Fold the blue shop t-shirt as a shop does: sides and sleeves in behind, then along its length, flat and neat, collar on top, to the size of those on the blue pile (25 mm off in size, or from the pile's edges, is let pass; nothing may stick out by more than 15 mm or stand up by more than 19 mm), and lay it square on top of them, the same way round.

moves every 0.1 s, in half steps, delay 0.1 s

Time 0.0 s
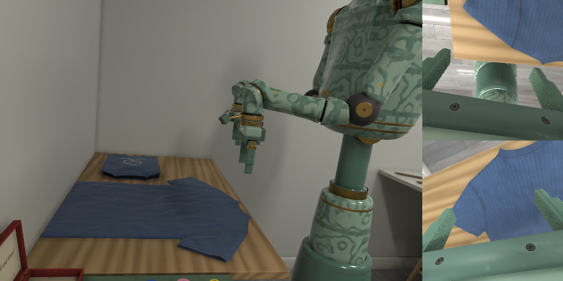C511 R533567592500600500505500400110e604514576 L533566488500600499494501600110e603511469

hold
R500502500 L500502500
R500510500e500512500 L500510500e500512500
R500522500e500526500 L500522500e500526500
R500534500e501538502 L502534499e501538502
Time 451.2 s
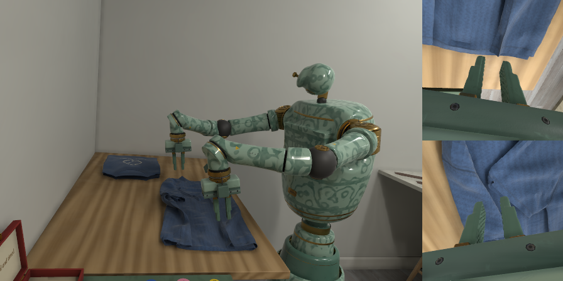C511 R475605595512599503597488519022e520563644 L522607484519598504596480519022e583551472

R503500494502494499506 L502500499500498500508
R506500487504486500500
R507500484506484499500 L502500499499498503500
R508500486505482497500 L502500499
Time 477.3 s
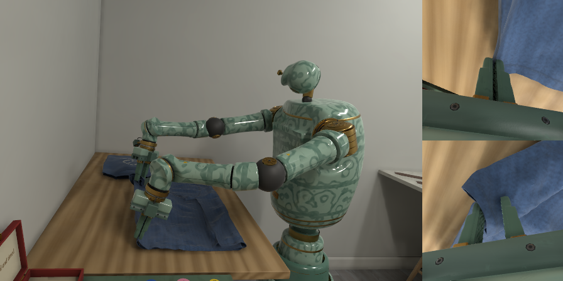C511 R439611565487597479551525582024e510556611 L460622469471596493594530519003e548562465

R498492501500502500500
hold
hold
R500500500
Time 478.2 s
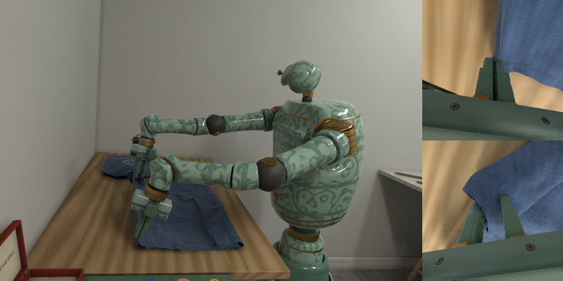C511 R437609565487597479553525581024e510553609 L460622469471596493594530519003e548562465

R505498501 L503498501 B501500500
R508498502 L508498502 B503500500
R511498503 L513500502 B506500500
R514500504 L515500503 B508500500
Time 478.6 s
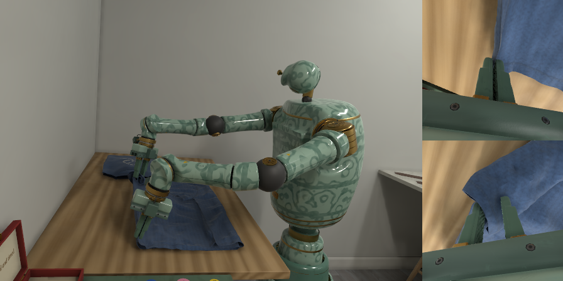C511 R438609565486597479553525581024e509555611 L460622469471595493594530519003e548562464

R517500506 L518500503 B509500500
R522498506 L522498506 B510500500
R526498506 L526498506 B512500500
R528500505 L528500505 B514500500
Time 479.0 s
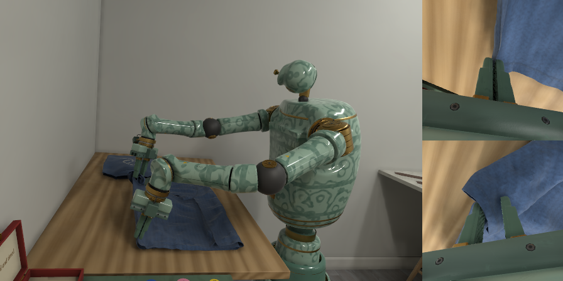C511 R438609565486597479553525581024e505559617 L460622470471595493594530519003e547563460

R529502506e502512538 L528500505 B515500500
R529500506e502510538 L529498506 B515500500
R532498507 L534498506 B516500500
R534498506 L535500508 B516500500
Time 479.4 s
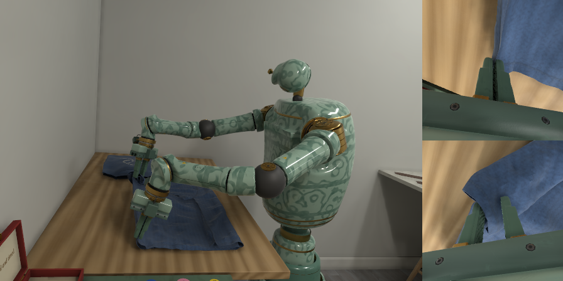C511 R437609565486597479553525581024e499563624 L460622469471595493594530519003e546564454

R532498507 L532500507e520492479 B516500500
R532498507 L532498507 B516500500
R532498507 L532496507 B515500500
R529498506 L531500505 B515500500
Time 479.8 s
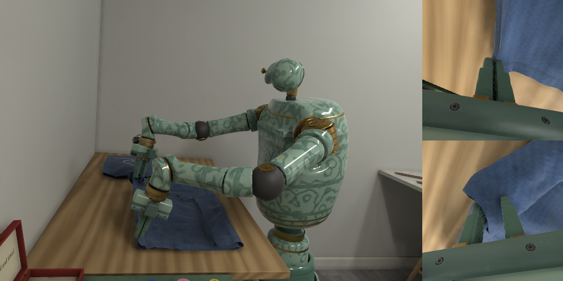C511 R438609565486597479553525581024e494565630 L460622470471595493593530519003e543563447

R527498507 L528500505 B514500500
R526498506 L524500505 B513500500
R524500505 L524500505 B511500500
R521498504 L521498504 B510500500
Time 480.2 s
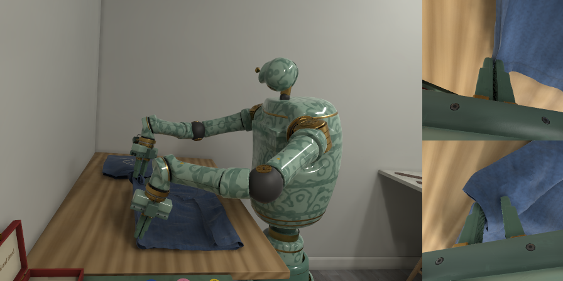C511 R437609565486597479553525581024e489567634 L460622470471595493594530519003e541563443

R516498504 L518498503 B508500500
R511498503 L513498502 B506500500
R508498502 L508500502 B504500500
R505498501 L505498501
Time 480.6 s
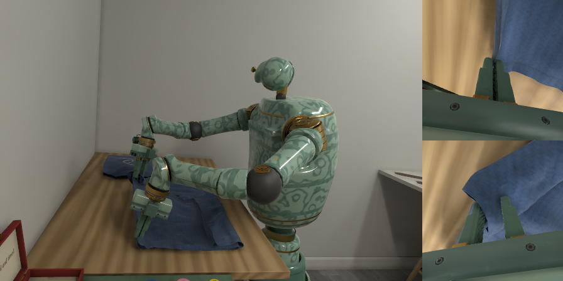C511 R437609565487597479553525581024e486567636 L460622470471595493594530519003e540562441

hold
hold
hold
hold
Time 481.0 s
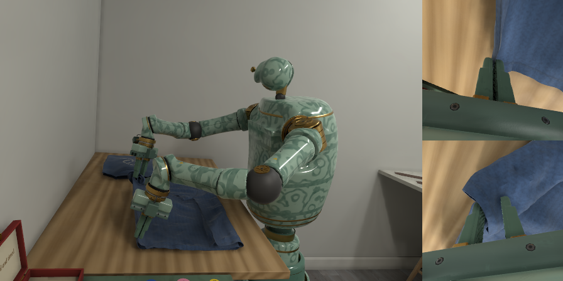C511 R438609565487597479553525581024e486567636 L460622470471595493594530519003e540562441

R497508499507500496503
R494516497516500491500
R491524492521500488500
R488528491524502486500
